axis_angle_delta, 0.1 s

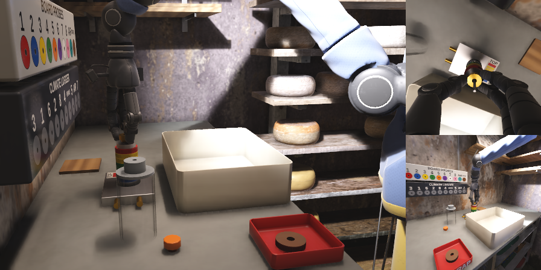R 527 -728 1012, 0 0 -100, -42 -91 0, 23, tips 0 -23 177, 15 23 178, -15 21 178. Base. Camera 1162 -108 1222, -82 -52 -24, -53 85 -1

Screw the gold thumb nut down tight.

position: 0.1 0.0 0.0; rotation: 0.00 0.01 -1.00 25.4; gripper: 0.6; thumb: 0.0 1.3 -0.5; index: 0.0 -1.0 -0.3; middle: 0.0 -0.8 -0.3
base: 0.0 0.0 0.0
